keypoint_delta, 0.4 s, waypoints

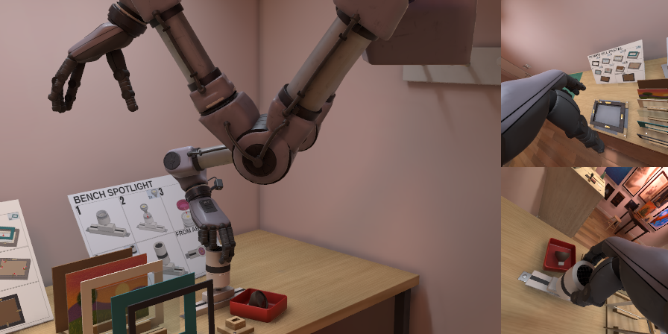R -82 500 1520, 0 100 0, 58 0 -81, 54, tips 15 11 125, 24 80 125, 5 80 126, -11 40 66, -27 37 60. L -256 99 1099, 0 100 0, 99 0 -13, 96, tips 15 12 123, 26 -105 124, 5 -106 125, -16 -106 122, -40 -102 103. Base. Camera 632, 0 19 98, 100 1 0

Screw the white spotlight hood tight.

R501500501552500495447499505t503533493i499483497m500485495r500500497l500500497 L500500500 B500500500
